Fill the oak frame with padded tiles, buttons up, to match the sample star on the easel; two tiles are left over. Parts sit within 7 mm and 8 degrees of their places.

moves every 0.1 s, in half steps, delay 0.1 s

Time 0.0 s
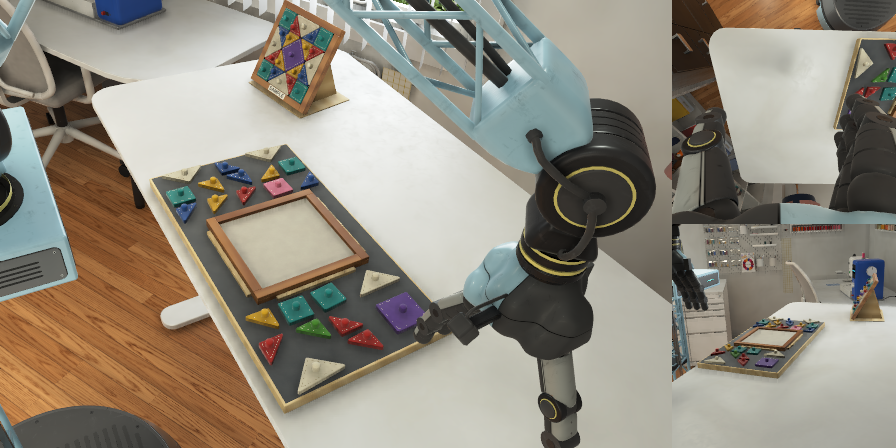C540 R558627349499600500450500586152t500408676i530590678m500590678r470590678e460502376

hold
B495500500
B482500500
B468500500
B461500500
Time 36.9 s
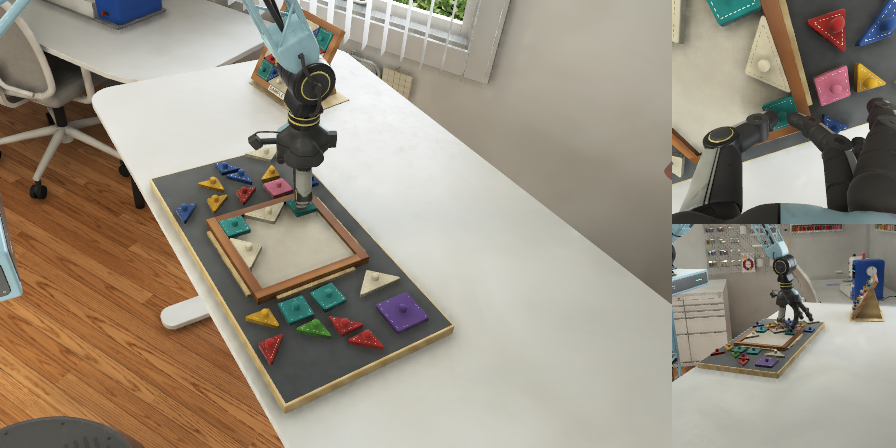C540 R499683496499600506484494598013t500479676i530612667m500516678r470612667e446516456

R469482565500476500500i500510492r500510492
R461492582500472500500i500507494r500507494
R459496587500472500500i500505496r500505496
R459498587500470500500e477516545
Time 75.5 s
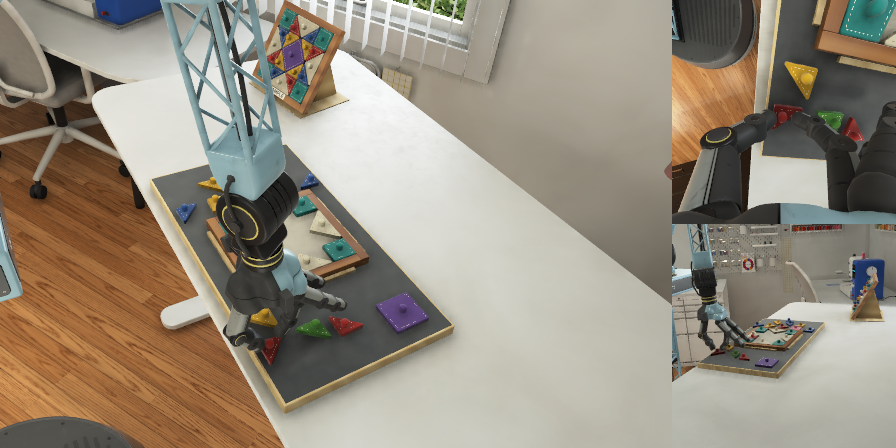C540 R492687407504600504577494563020t500478676i530624657m500520678r470623658e457507406

hold
hold
R500500500t500503500m500496499
Rt500505500m500494499
hold
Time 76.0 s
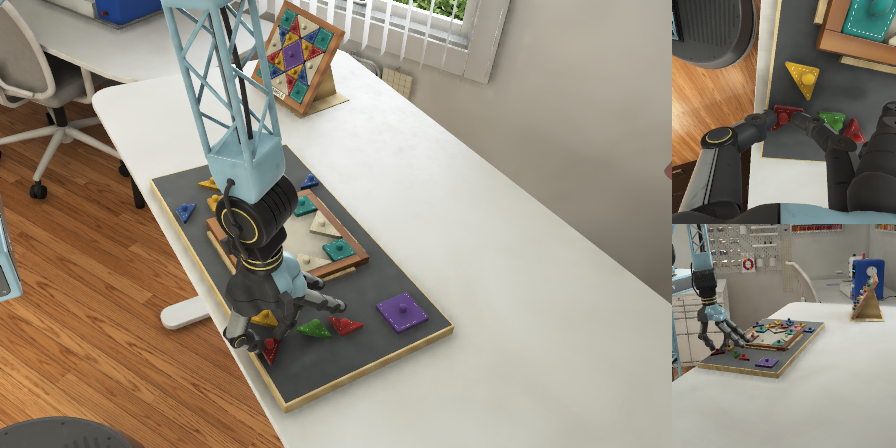C540 R492688407505600504577494563015t500480676i530624657m500518678r470623658e457507406

Rt500505500m500496500
Rt500505500m500496500
Rt500501500m500499500
Rt500502499i500497503m500496498r500498501
Ri500495504r500496503
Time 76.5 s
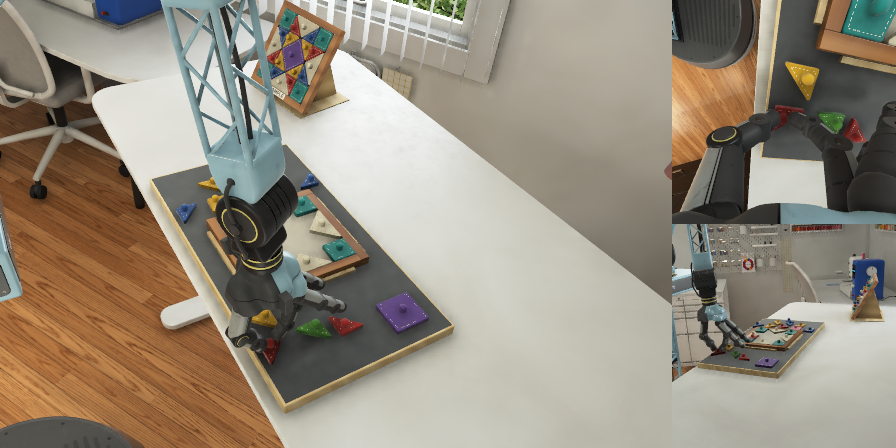C540 R492688407505600504577494563009t500483676i530624657m500515678r470623658e457507406

R500490500t500504498i500495505m500494498r500496503
R500474500500504500500t500504499i500495504m500495499r500499500
R502464507500512500500i500494505
R504462517500524500500r500503497
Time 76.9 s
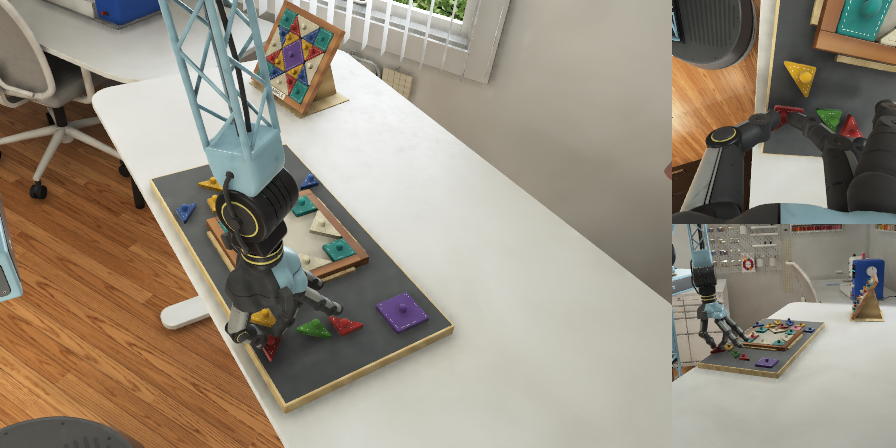C540 R492683407505600504580494560008t500483676i530617664m500515678r470613667e453504409

R509468529500532500500
R511478538500536500500i500500499
R513486545500536500500
R516490549500536500500t500503499i500500499m500494498r500505496
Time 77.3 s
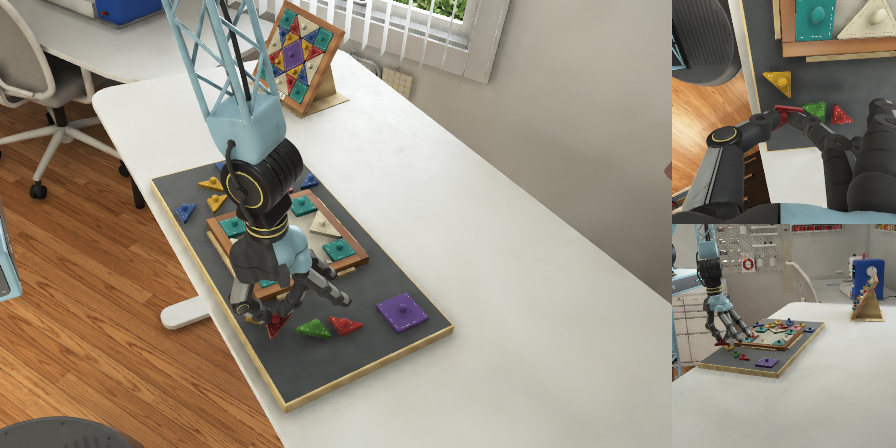C540 R494678415506600503593494537008t500483676i530614665m500515678r470611668e447501421

R516494549500536500500i500497502
R514498548500536500500
R513500550500536500500
R515500551500536500500
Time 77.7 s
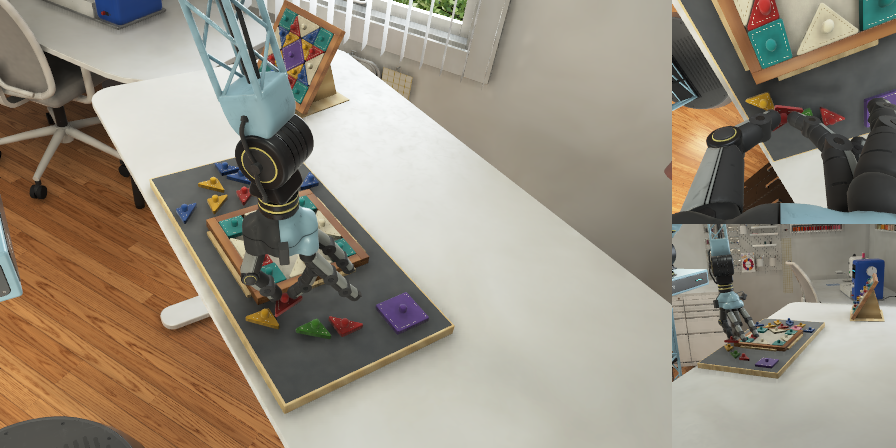C540 R498677426506600501599494510008t500483676i530611667m500515678r470611668e444504435

R513500550500536500500
R514500548500536500500
R514500548500536500500
R516500549500536500500e479524569
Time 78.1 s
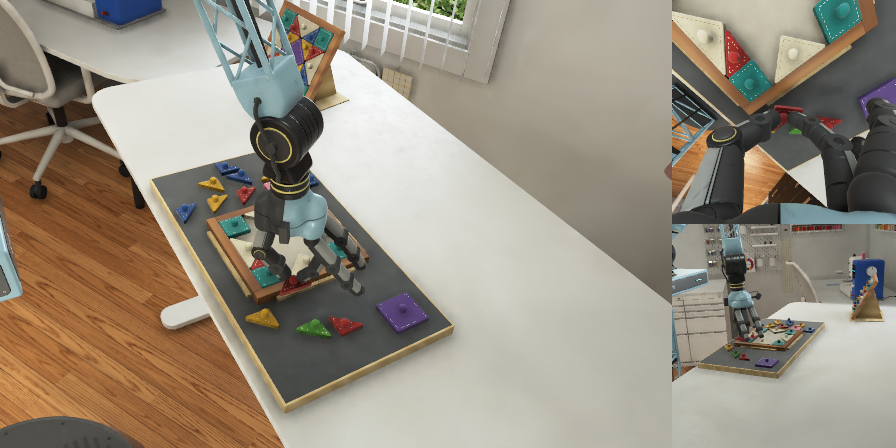C540 R501677436506600499598494482008t500483676i530611667m500515678r470611668e440508449

R514500548500536500500
R513500550500536500500
R514500548500536500500
R516500549501536498500
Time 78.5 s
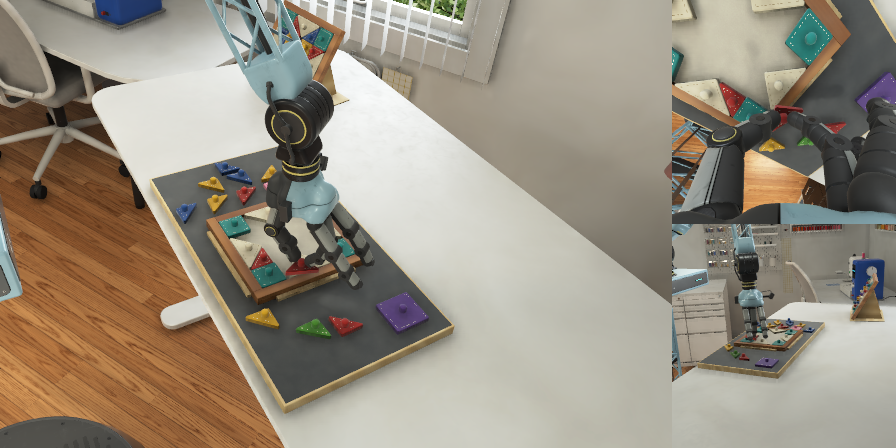C540 R504677447505600497589494456008t500483676i530611667m500515678r470611668e435513463

R516502549501536498500
R514502548500536500500
R514504548500536500500
R513508545500534500500
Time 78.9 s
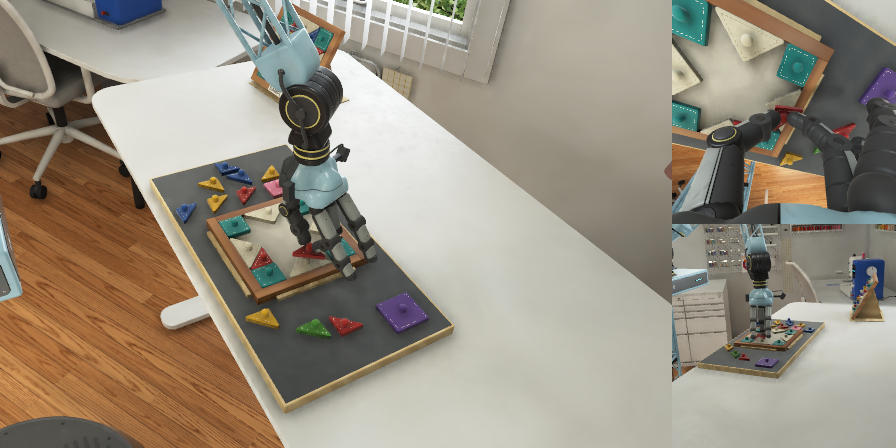C540 R507677457505600496574494433008t500483676i530611667m500515678r470611668e431520475

R511512534500528500500
R508520520501518498500
R501520509e505520515
R499510502502502501500
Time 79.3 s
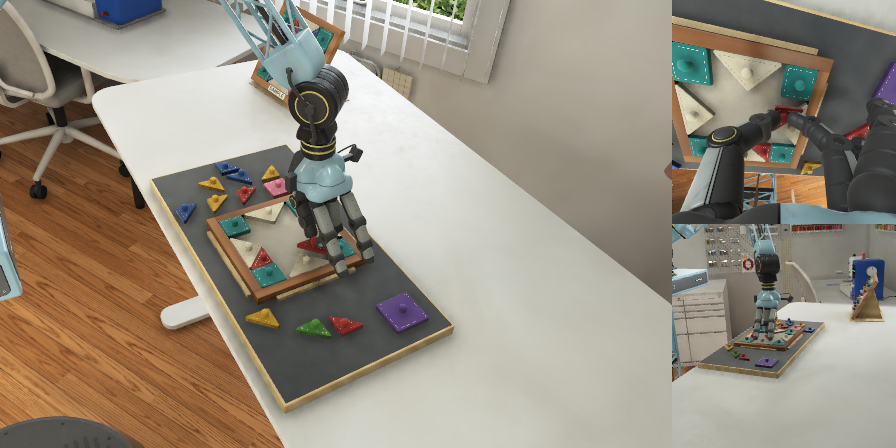C540 R509681462504600495563493423008t500483676i530611667m500515678r470611668e430525480

R500502500
hold
hold
R507502498
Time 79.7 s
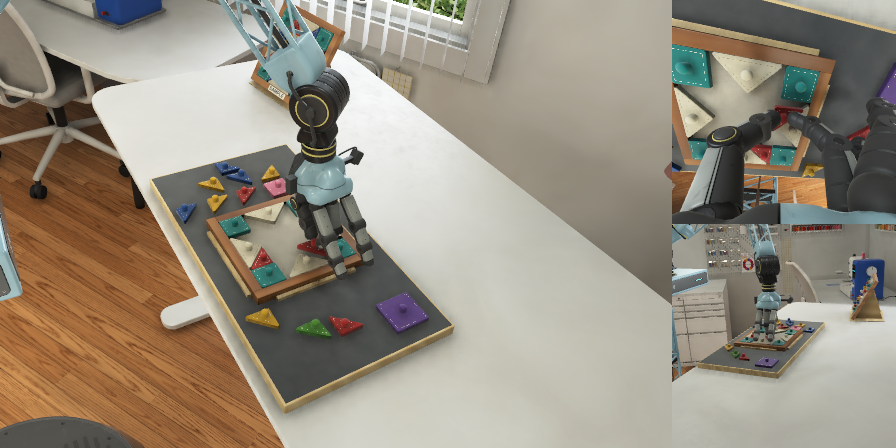C540 R509681462504600496563494422008t500483676i530611667m500515678r470611668e431526481

R512504496500498500500
R510508497
R504512500
R503512499
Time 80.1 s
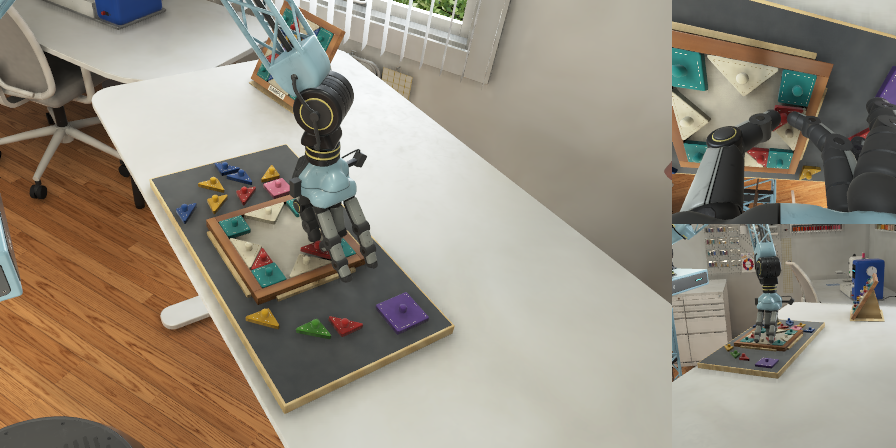C540 R511683462504600496564494423008t500483676i530611667m500515678r470611668e433528481

R503512497
R504508495
R506506496
hold
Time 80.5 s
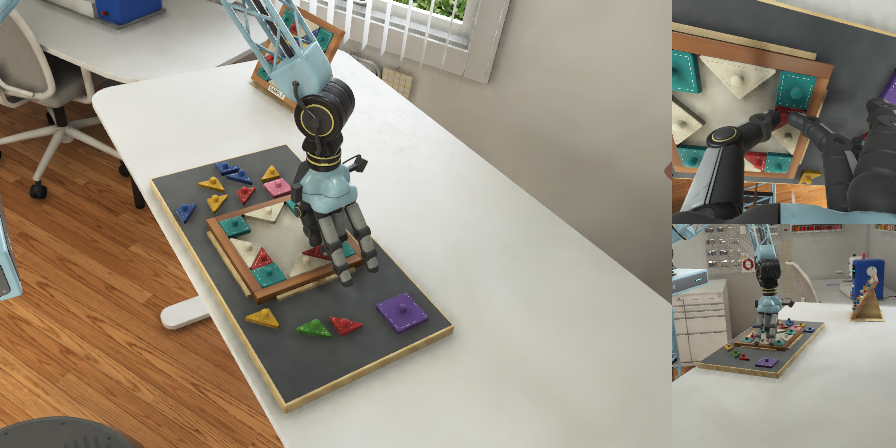C540 R512685461504600496563494423008t500483676i530611667m500514678r470611668e434529481

hold
hold
R500500500t500501499m500497499r500503498
R500498500t500500499m500499500r500501500
Rt500499500m500501500
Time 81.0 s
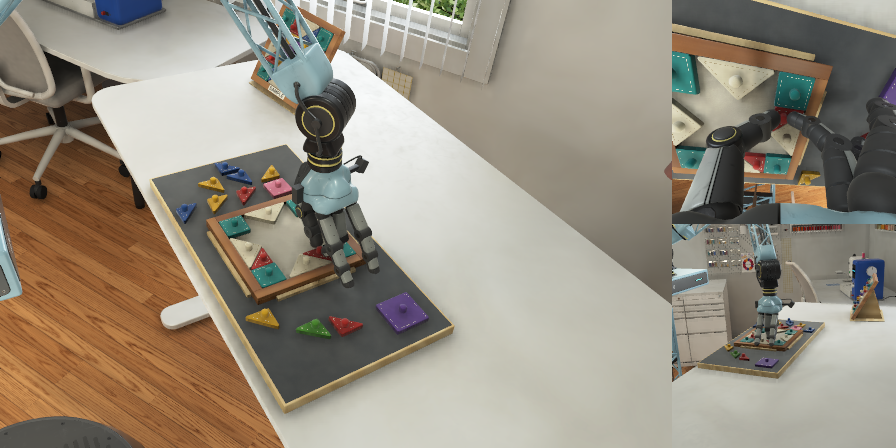C540 R512685461504600496564494423008t500482676i530611667m500514678r470612667e435529481

hold
Rt500499500m500501500
R500496500t500499500m500502500
R501484496t500495500i500501499m500505500r500501500
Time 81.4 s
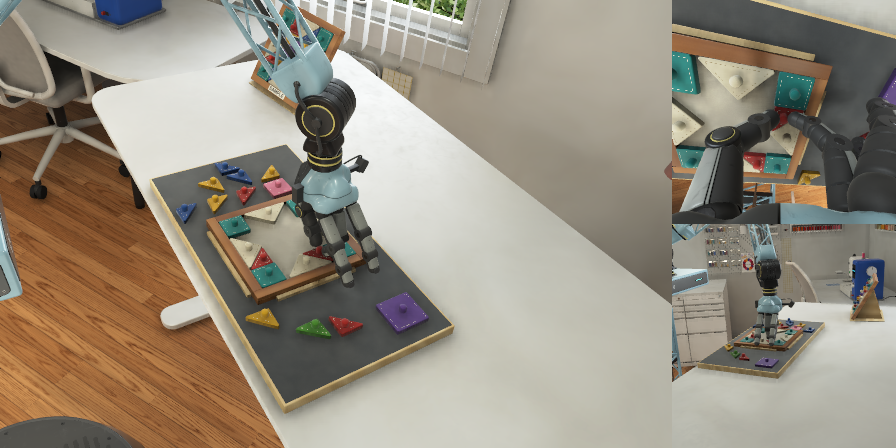C540 R512685461504600496564494423011t500481676i530611667m500516678r470612667e434529480

R502474488500496500500i500507495r500506495
R508474460500484500500t500497500i500510493r500509493
R518482430500474500500i500510493r500509492
R523492410500470500500i500507495r500509493
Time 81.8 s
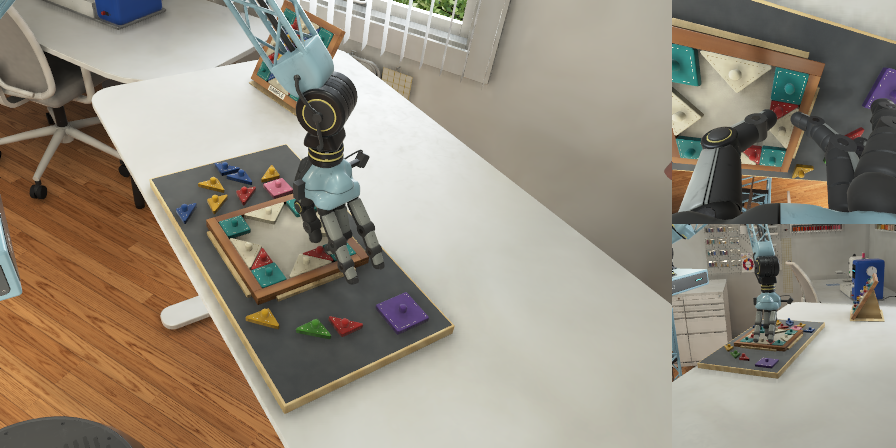C540 R513681458504600496568494427019t500477676i530617663m500520678r470615666e435525477

R524496407500468500500e548480435
R525498405500466500500i500501498r500505496e548484433
R525500405500466500500i500503497r500503497
R523504408500468500500i500504496
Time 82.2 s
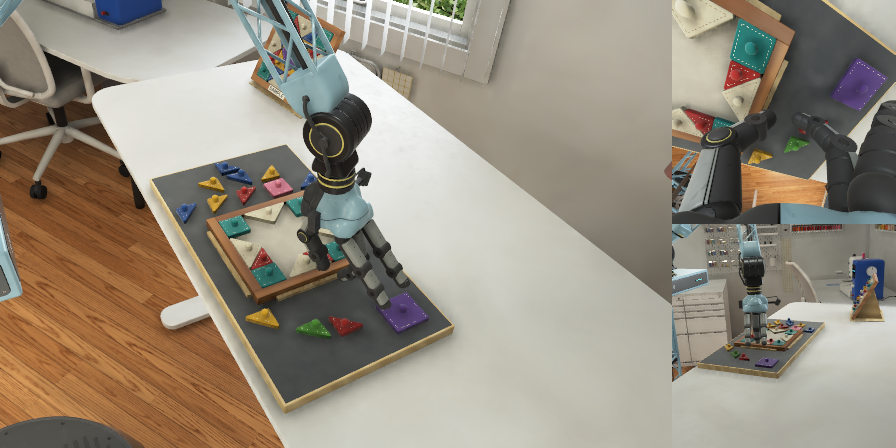C540 R518680438505600497583494445020t500477676i530622660m500520678r470623659e445520462

R520510418498472499500r500502498
R515518444498480499500r500504496
R509522469500488500500
R502514488500494500500
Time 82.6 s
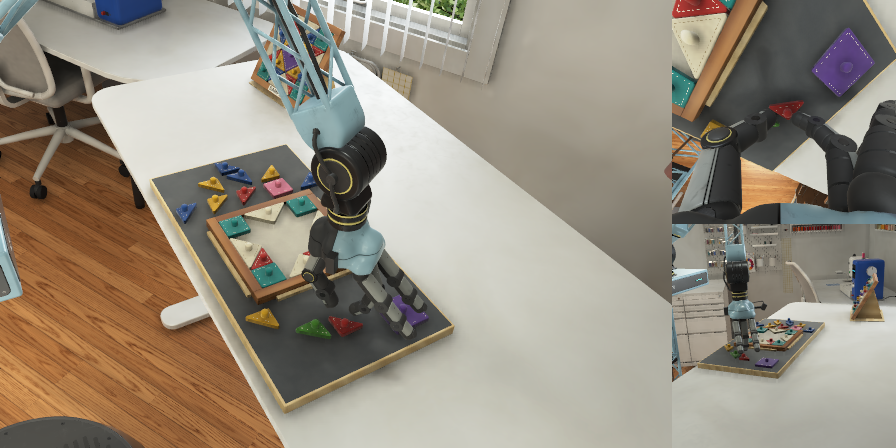C540 R522683420506600498593494465020t500477676i530621660m500520678r470622660e456520447

R499504497
Rr500503497
hold
Rr500503497
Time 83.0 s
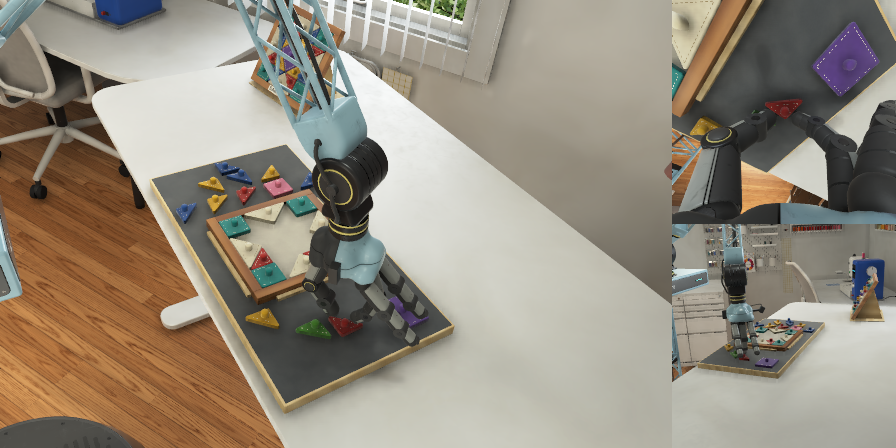C540 R522684420506600498594494467020t500477676i530621660m500520678r470622660e457520446

R504500501
R507502503
R506512500r500503497
R503520499
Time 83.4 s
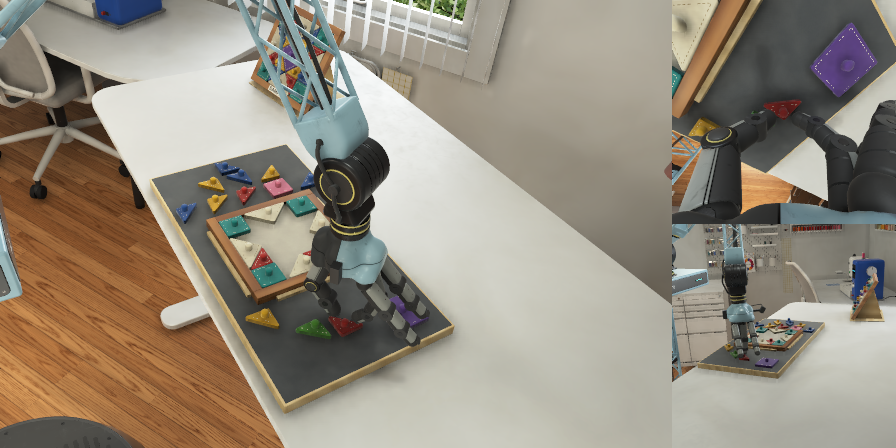C540 R523684420506600498594494466020t500477676i530621660m500520678r470621660e458521447

R500518500
R500512500r500503497
R500506500
Rr500503497
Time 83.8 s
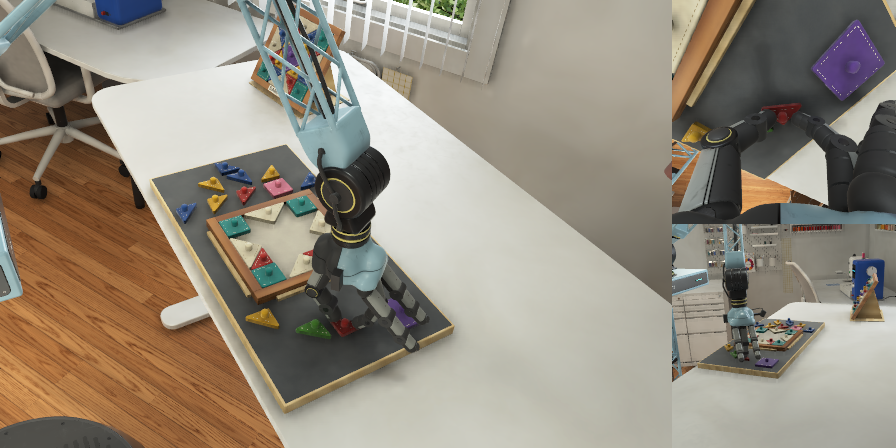C540 R523687420506600498594494466019t500478676i530621660m500520678r470619662e459523446

Rr500503497
Rr500503497
Rt500502500i500503497m500497500r500507494
Rt500505500m500494500
hold
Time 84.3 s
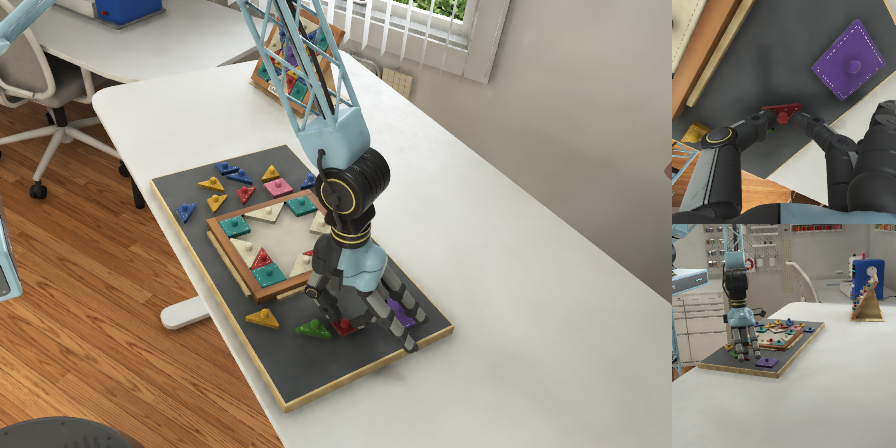C540 R523688420505600498594494466015t500479676i530621660m500518678r470622660e459523446

Rt500505500m500494500
Rt500505500m500494500
Rt500501500m500498499
Rt500502499i500502498m500495497r500498502
Ri500499500r500495504
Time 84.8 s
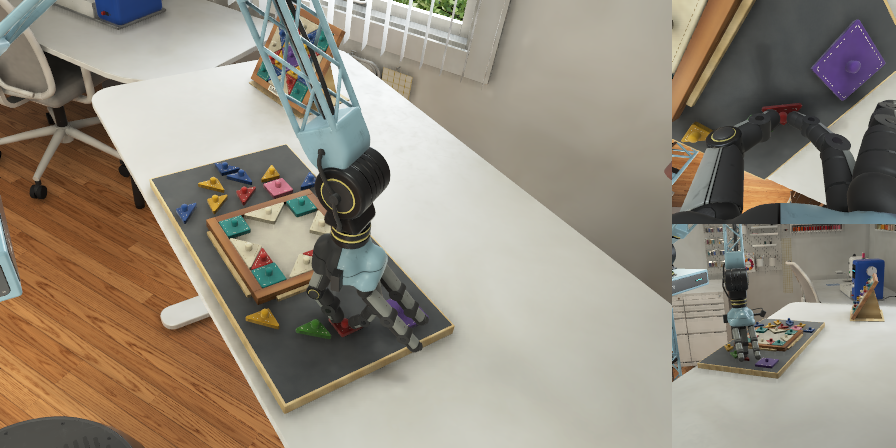C540 R523688420505600498594494466009t500482676i530620661m500514679r470625657e459523446

R500500500i500499501r500494505
R499484502i500499500
R496464505t500503499i500501499r500494504
R480452525
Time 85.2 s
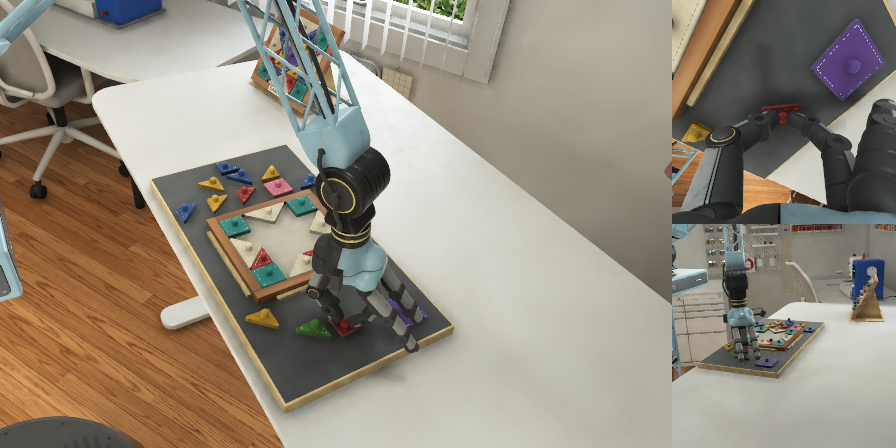C540 R523685420506600498594494466008t500482676i530616664m500513678r470619662e457520447

R463454548i500495503m500496499r500494504e443466534
R449470568e438472545
R441486578e441480544
R438496580500502500500i500498502r500498502e443486543
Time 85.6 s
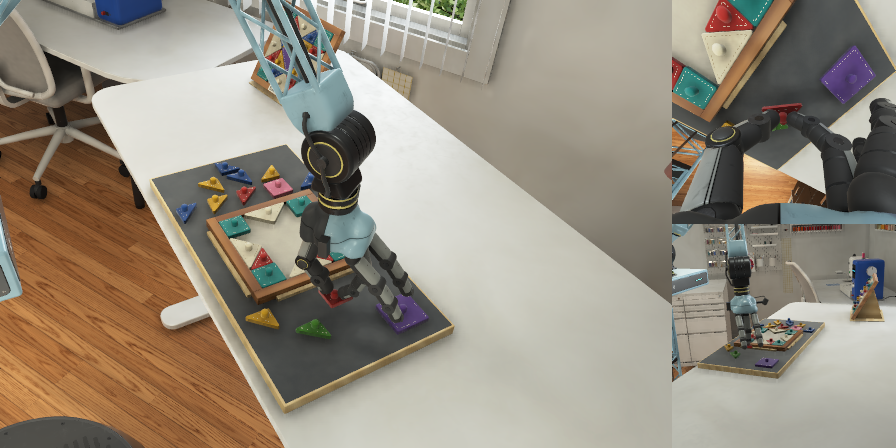C540 R517677429506600498594494466008t500482676i530613666m500514678r470613666e447515452

R438500580
R440500582
R440500582
R438500580
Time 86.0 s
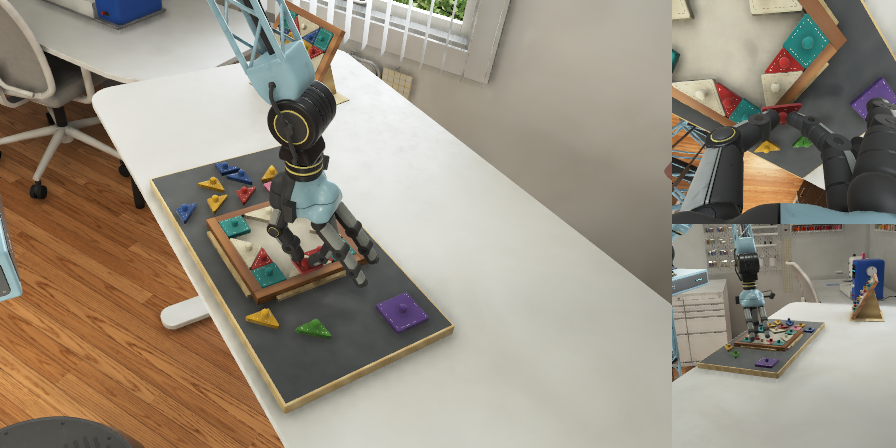C540 R502677449506600498594493465008t500482676i530611668m500514678r470611668e432511463

R438500580501500503500
R438500580e439500543
R440500580e436502545
R441504578500502500500e441504538
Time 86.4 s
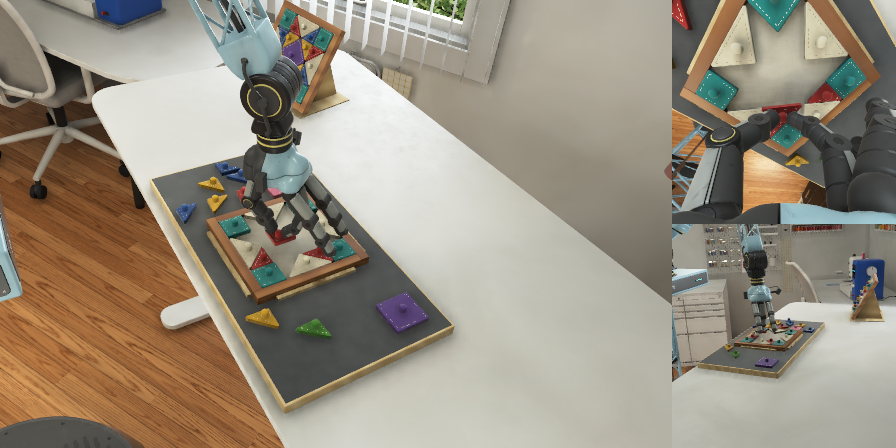C540 R490677464506600498594494465008t500482676i530611668m500514678r470611668e423511470

R446508570
R464518546
R483524523
R495518507
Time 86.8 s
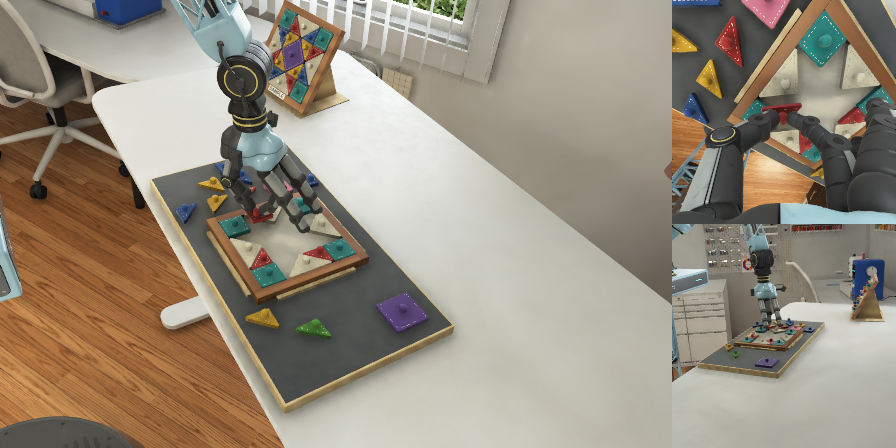C540 R479680479506600498593494464008t500482676i530611668m500514678r470611668e413513478

R500506500
hold
hold
R504502500
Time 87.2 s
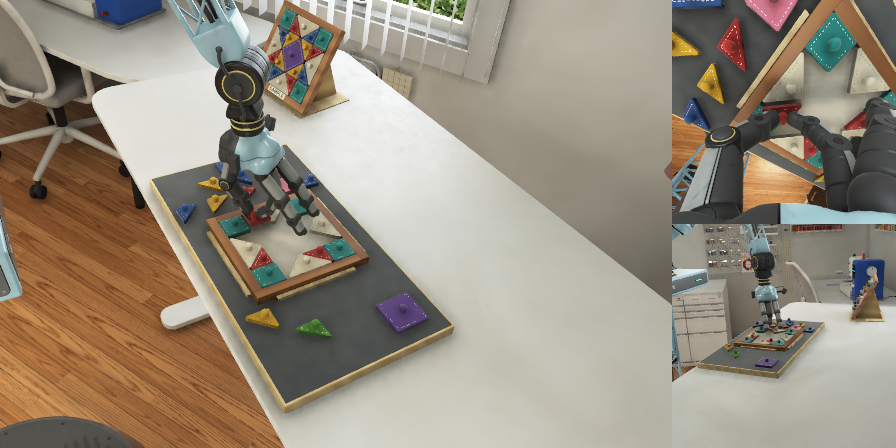C540 R478681479506600498593494464008t500482676i530611668m500514678r470611668e413514478

R507504498
R505508498
R503512499
R499514502
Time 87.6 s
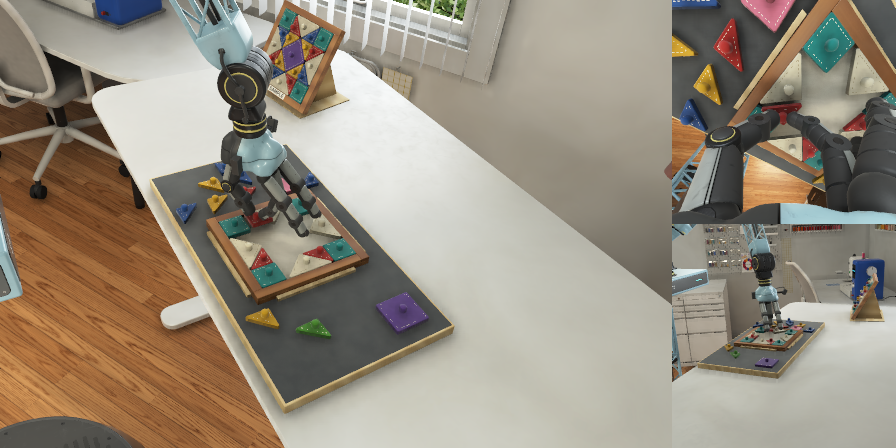C540 R479683479506600498593494464008t500482676i530611668m500514678r470611668e415515478

R497512503
R495508502
R495506502
hold
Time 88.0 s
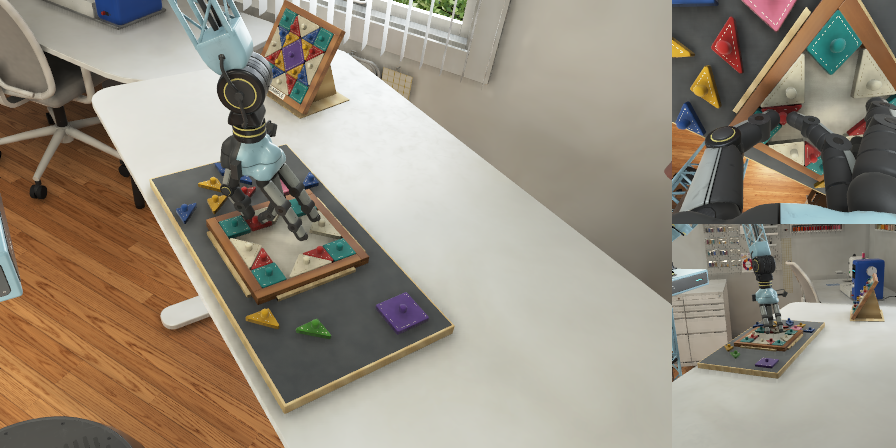C540 R479685480506600498593494464008t500482676i530611668m500514678r470611668e416516479

R497502501
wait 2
R500500500i500501499m500496499
Rt500501500i500500499m500499500
Rt500499500i500500501m500501500
hold
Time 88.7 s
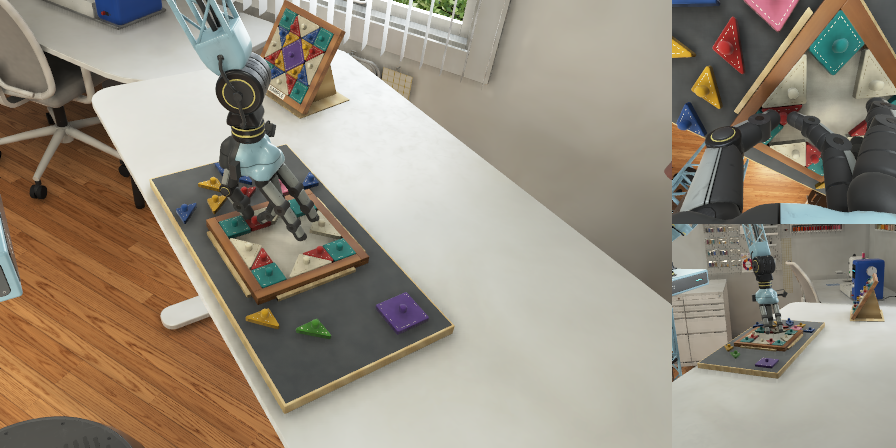C540 R478685480506600498593494464009t500482676i530611668m500515679r470611668e416516479

R500498500t500499500m500501500
R500494500t500498500m500501500
R497484501500498500500t500496500m500503500
R497474509500494500500t500496500i500505496m500505500r500505496
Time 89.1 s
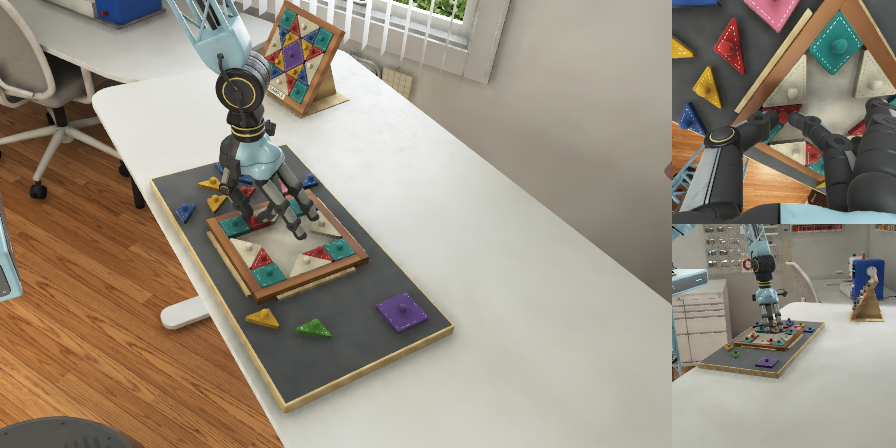C540 R478683480506600498593494465013t500480676i530611668m500516678r470611668e415515479

R488476532500484500500i500509493r500509493
R481484557500472500500i500511492r500511492
R475492574500466500500i500509493r500509493
R473496578500466500500
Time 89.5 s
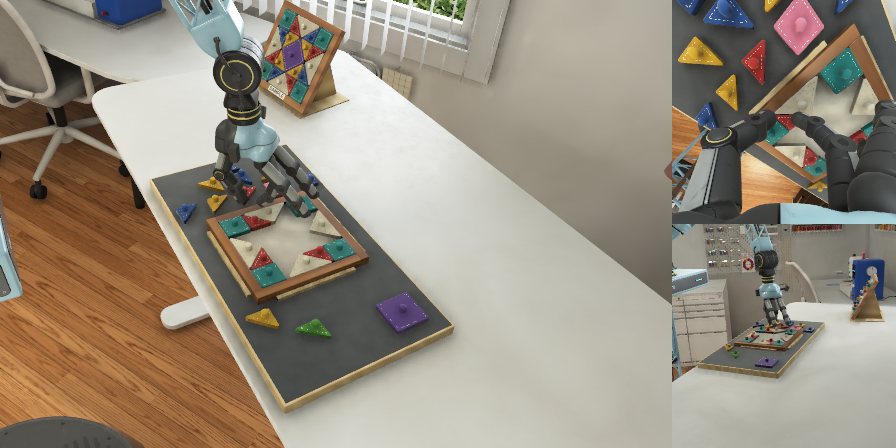C540 R475680491506600499598494482019t500478676i530622660m500520679r470622659e409513479

R473504573500466500500i500503497r500502498e472512524
R477510566500468500500r500501499e481514523
R484518548500476500500
R493522525500486500500i500504496
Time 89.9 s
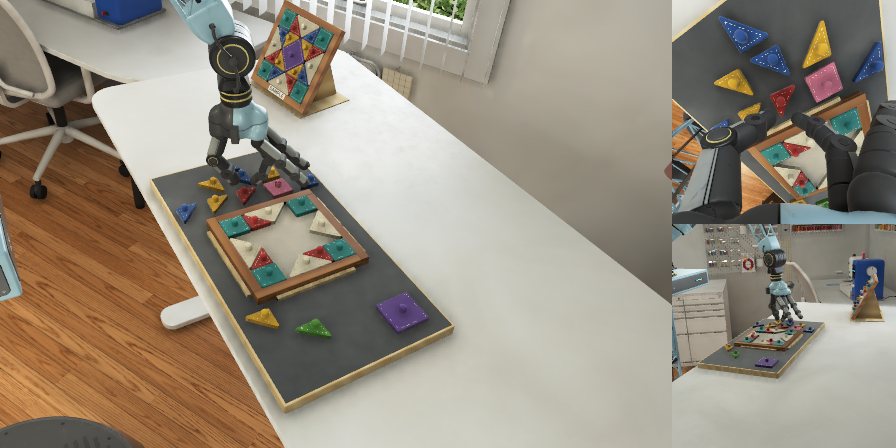C540 R470682505506600500600494505020t500477676i530621660m500520679r470624658e405516484

R497514509
R499504502503498499500
hold
hold
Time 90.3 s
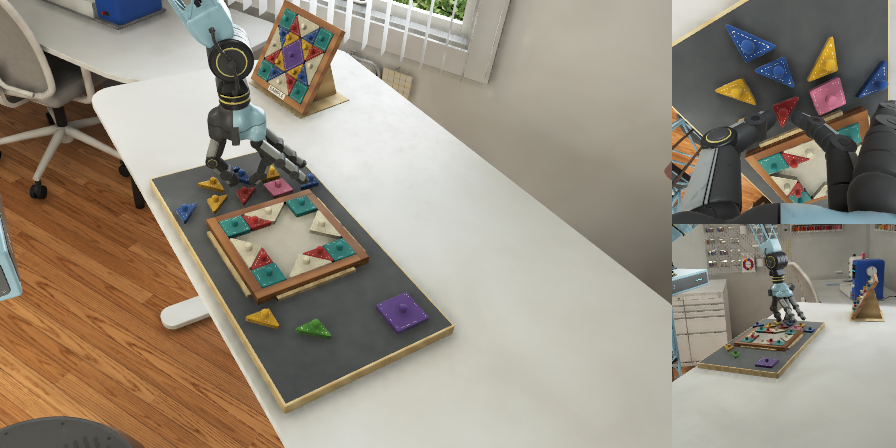C540 R469684506506600501599494508020t500477676i530622660m500520679r470624657e406517485

R502510501
R502520501
R502522501
R502514501
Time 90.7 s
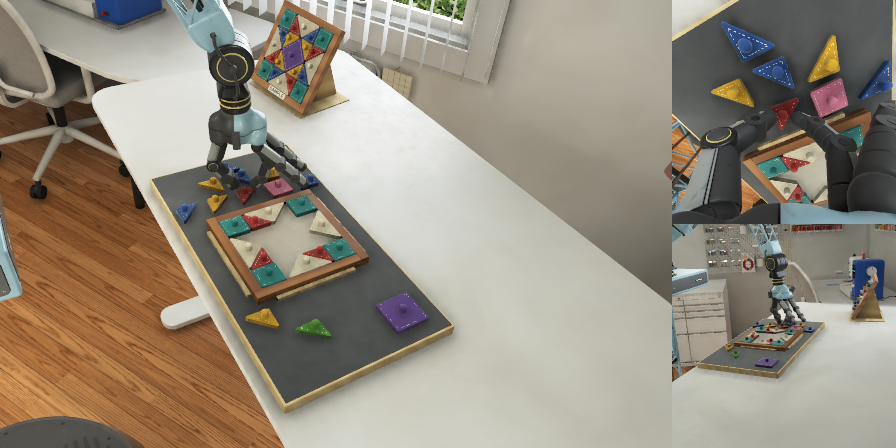C540 R470687506506600501599494508020t500477676i530622660m500520679r470624657e408519486

R500506500
hold
hold
hold
Rt500504500i500503497m500495500
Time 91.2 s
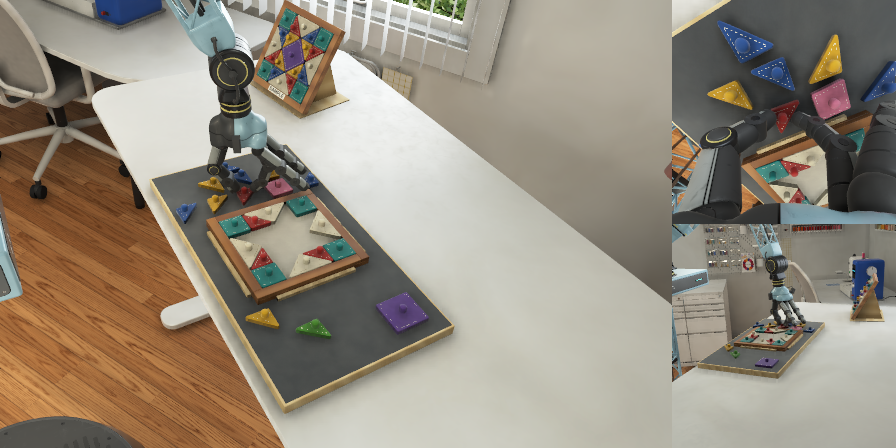C540 R470688506506600501599494508020t500477676i530622660m500520679r470624657e409520486

Rt500505500m500494500
Rt500505500m500494500
Rt500505500m500494499
Rt500501500m500498499
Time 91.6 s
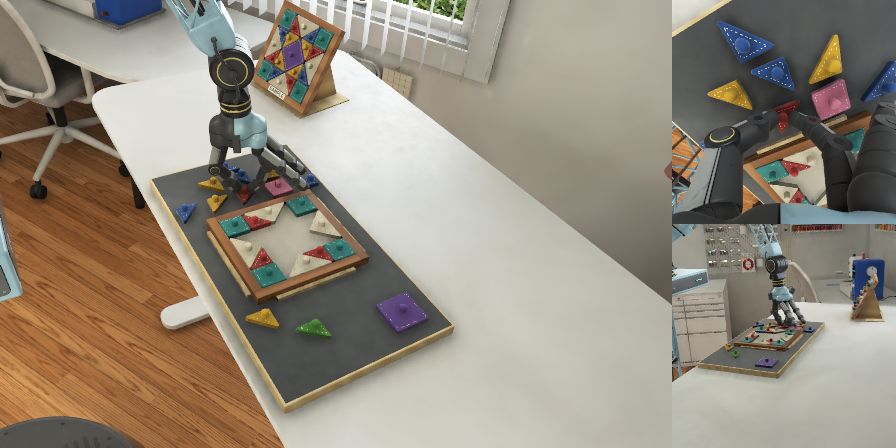C540 R470688506506600501599494508010t500482676i530621660m500515679r470624657e409520486

Rt500503499i500502498m500494498r500498502
R501490498i500499500r500495504
R501474498t500504499i500498501r500495505
R514460492i500499501r500495504
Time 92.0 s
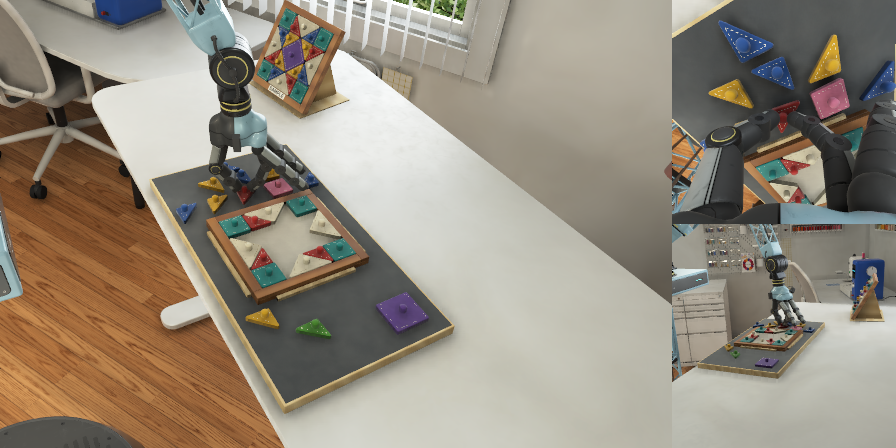C540 R470685506506600501599494508009t500482676i530616665m500514679r470620661e408518485

R536452479500498500500r500494505
R557460466499494502500m500494498
R574476455
R581490449498496499500t500503498i500499500r500499500
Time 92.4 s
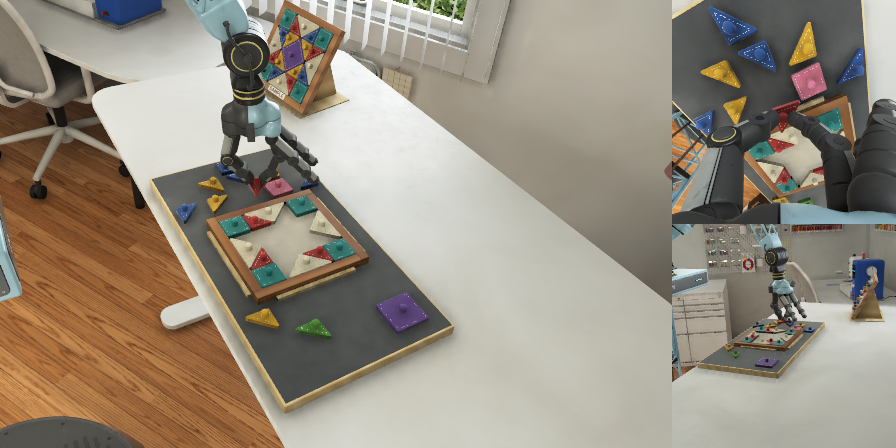C540 R481677499506600501599494511008t500482676i530617664m500514679r470615666e412514479

R583498450498494499500e556510482
R580502451500494500500e558512483
R576506451500496500500i500495503r500497502e558514481
R559514462501496498500e550516487
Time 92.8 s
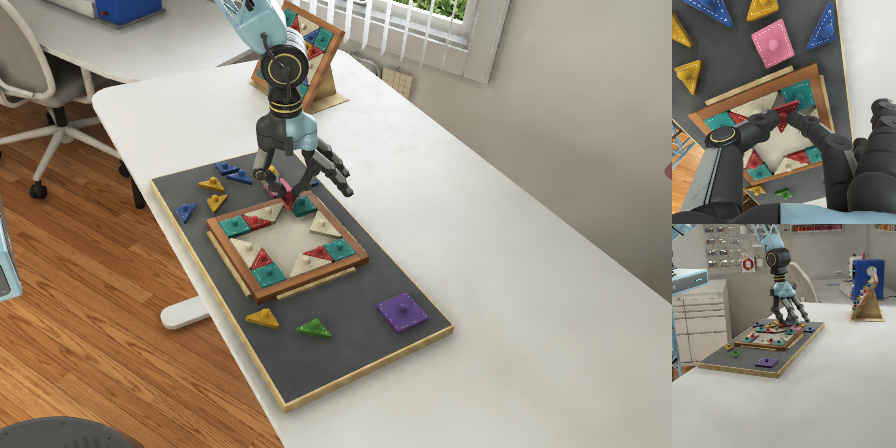C540 R496677490506600501599494514009t500482676i530615664m500514679r470614665e422516476

R534522478
R514520492
R503512499
hold
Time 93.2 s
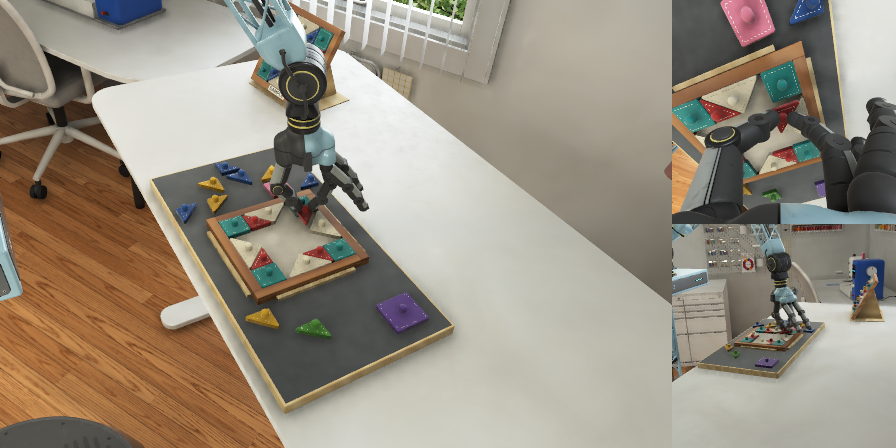C540 R503681486506600501599494516009t500482676i530611667m500514679r470611668e430519474

hold
hold
R502500501500498500500
R503504503500496500500
R503510503
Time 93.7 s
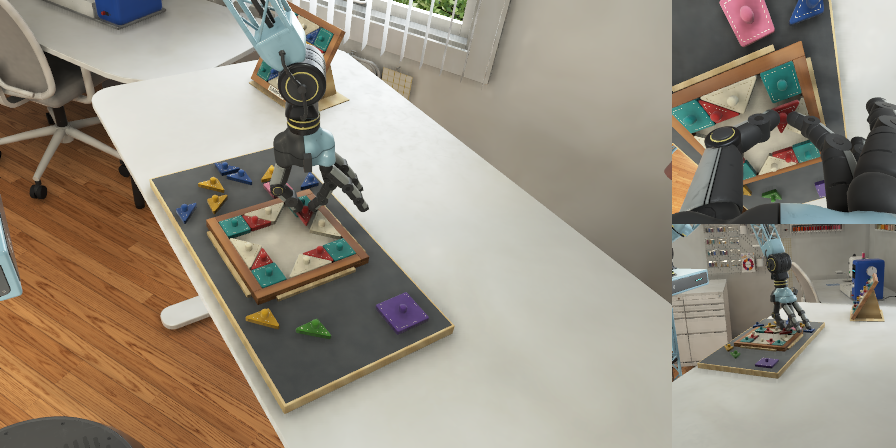C540 R503681486506600501598494517009t500482676i530611667m500514679r470611668e431520474

R502514501
R502514501
R501512503
R500510504
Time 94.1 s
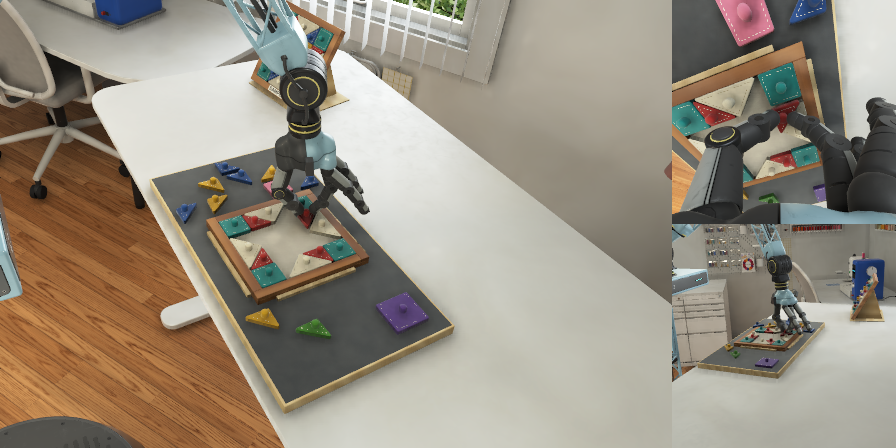C540 R504684486506600501598494518009t500482676i530611667m500514679r470611668e432521475

R502506505
hold
hold
hold
